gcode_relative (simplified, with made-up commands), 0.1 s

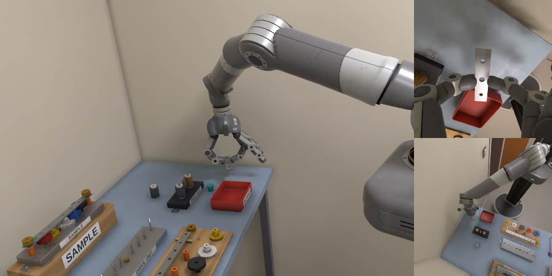R 736 -127 924, 0 1 -100, -69 -72 0, 16, tips 0 -22 159, 30 116 164, 0 17 161, -30 114 165. Base. Camera -104 815 1527, 65 -66 -37, -74 -66 -13

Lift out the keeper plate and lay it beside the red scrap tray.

G91 G1 X-1.1 Y-2.2 Z-17.1 A0.1 B0.2 C1.1 S1.3
